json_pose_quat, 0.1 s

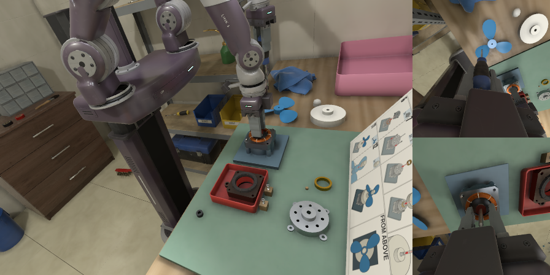R 395 -21 99, 0 0 -100, -2 -100 0, 31. L 353 243 256, 0 0 -100, 77 -63 0, 29. Base. Camera 584 -545 497, -49 66 -57, 87 43 -24
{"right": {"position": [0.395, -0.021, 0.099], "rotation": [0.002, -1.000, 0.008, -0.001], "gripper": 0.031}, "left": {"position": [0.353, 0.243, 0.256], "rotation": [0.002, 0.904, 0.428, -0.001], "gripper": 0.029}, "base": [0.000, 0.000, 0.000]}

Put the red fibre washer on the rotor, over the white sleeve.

{"right": {"position": [0.396, -0.020, 0.136], "rotation": [0.003, -1.000, 0.008, -0.002]}, "left": {"position": [0.352, 0.243, 0.257], "gripper": 0.000}}
